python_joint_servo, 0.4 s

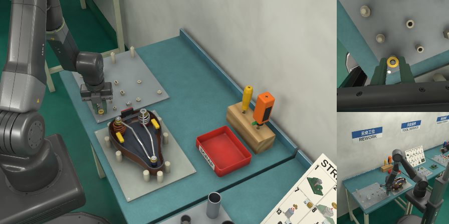R joints -51 51 111 0 18 -16, 341 246 26, 0 0 -100, 93 -37 0, 22. Torso joints 528. Base. Camera 145 -737 1002, 31 63 -72, 89 -45 -1
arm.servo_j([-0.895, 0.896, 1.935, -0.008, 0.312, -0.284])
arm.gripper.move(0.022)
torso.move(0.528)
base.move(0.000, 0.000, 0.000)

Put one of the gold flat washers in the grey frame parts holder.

arm.servo_j([-0.894, 0.919, 1.933, -0.009, 0.291, -0.284])
arm.gripper.move(0.017)
